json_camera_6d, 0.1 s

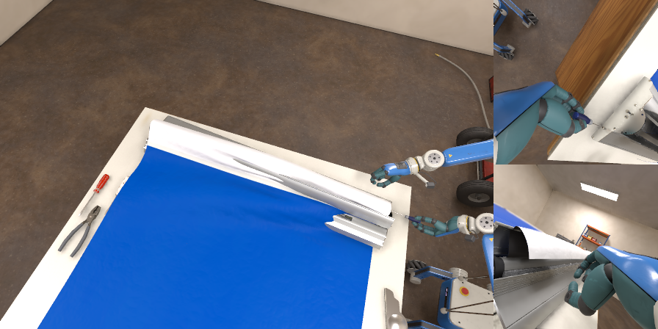R 495 79 1255, -57 62 54, -82 -36 -45, 2, tips 18 34 106, 18 60 108, 7 43 74. L 650 211 1231, -86 -36 35, -5 -64 -77, 8, tips 16 -36 124, 24 -60 125, 7 -57 125. Base. Camera 1161, 4 -52 -85
{"right": {"position": [0.495, 0.079, 1.255], "rotation": [0.081, 0.701, -0.709, -0.819, -0.359, -0.448], "gripper": 0.002, "thumb": [0.018, 0.034, 0.106], "index": [0.018, 0.060, 0.108], "middle": [0.007, 0.043, 0.074]}, "left": {"position": [0.650, 0.211, 1.231], "rotation": [-0.503, 0.680, -0.534, -0.047, -0.638, -0.768], "gripper": 0.008, "thumb": [0.016, -0.036, 0.124], "index": [0.024, -0.060, 0.125], "middle": [0.007, -0.057, 0.125]}, "base": [0.000, 0.000, 0.000]}

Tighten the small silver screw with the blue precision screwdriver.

{"right": {"position": [0.495, 0.079, 1.255], "rotation": [0.081, 0.700, -0.710, -0.818, -0.360, -0.448], "gripper": 0.002, "thumb": [0.018, 0.034, 0.106], "index": [0.018, 0.060, 0.108], "middle": [0.007, 0.043, 0.074]}, "left": {"position": [0.651, 0.209, 1.235], "rotation": [-0.436, 0.228, -0.870, 0.171, -0.929, -0.329], "gripper": 0.000, "thumb": [0.017, -0.041, 0.122], "index": [0.023, -0.055, 0.123], "middle": [0.007, -0.056, 0.125]}, "base": [0.000, 0.000, 0.000]}
